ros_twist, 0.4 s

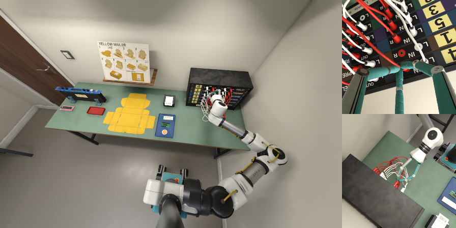R 757 -251 1128, 88 -8 -47, 41 63 66, 1, tips 0 -4 201, 12 3 200, -3 3 201. Base. Camera 75 3 1856, 50 8 -86, 16 -99 0

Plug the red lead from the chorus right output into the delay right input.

twist: {linear: {x: 0.004, y: 0.001, z: -0.002}, angular: {x: 0.01, y: -0.63, z: 0.18}}
gripper: {position: 0.002}
thumb: {thumb_x: 0.000, thumb_y: 0.000, thumb_z: 0.000}
index: {index_x: 0.000, index_y: 0.000, index_z: 0.000}
middle: {middle_x: 0.000, middle_y: 0.000, middle_z: 0.000}
cmd_vel: {linear: {x: 0.000, y: 0.000}, angular: {z: 0.000}}
